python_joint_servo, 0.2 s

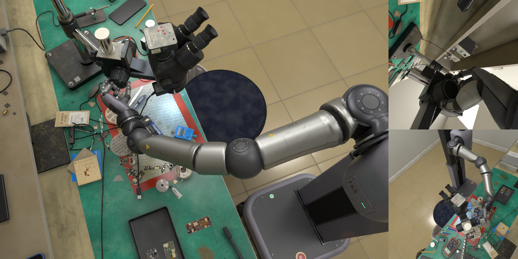R joints 86 -5 -61 53 -50 -46 58, 565 -533 233, -45 -88 -12, 85 -47 26, 28, tips 10 12 104, 17 67 106, 5 38 52, -9 36 47. Torso joints 782. Camera 533 -1 1029, -14 -36 -92, -93 36 0
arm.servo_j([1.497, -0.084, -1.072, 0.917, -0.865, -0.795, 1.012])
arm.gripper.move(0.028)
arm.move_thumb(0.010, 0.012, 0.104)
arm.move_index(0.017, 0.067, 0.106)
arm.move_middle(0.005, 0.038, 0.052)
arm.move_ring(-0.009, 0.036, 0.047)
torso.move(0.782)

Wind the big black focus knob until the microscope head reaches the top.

arm.servo_j([1.352, -0.120, -1.256, 0.932, -0.831, -0.880, 1.618])
arm.gripper.move(0.014)
arm.move_thumb(0.020, 0.044, 0.095)
arm.move_index(0.017, 0.035, 0.096)
arm.move_middle(0.005, 0.037, 0.053)
arm.move_ring(-0.009, 0.035, 0.047)
